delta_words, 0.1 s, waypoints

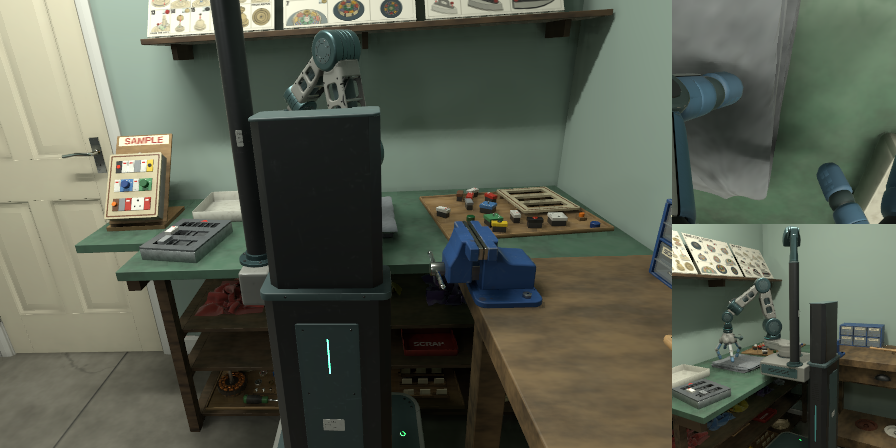R -117 436 1355, 7 99 10, -76 -1 65, 85, tips 0 -52 158, 124 0 138, 0 52 158, -124 0 139. Base. Camera 539, -2 37 93, 100 6 0

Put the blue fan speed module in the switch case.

R right 148 away 17 tipaway 1 ccw 22 tipright 1 open 1t500500500i500500500m500500500r500500500 B500500500
